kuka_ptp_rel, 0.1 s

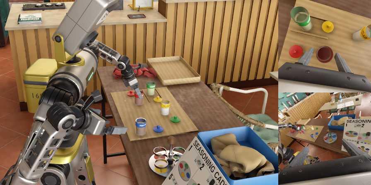R joints -20 48 75 142 -51 92 -10, 235 -266 370, 47 74 -48, 80 -59 -12, 110. L joints 87 121 -118 124 57 -42 -143, 247 510 74, 39 15 -91, 36 -93 0, 70. Torso joints 485. Base. Camera 416 -1182 949, -9 89 -46, 99 11 2

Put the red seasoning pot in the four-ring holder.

L: PTP_REL {A1 0.07, A2 -0.02, A3 -0.08, A4 0.05, A5 -0.24, A6 -0.09, A7 0.43}
L: GRIP(29.7)
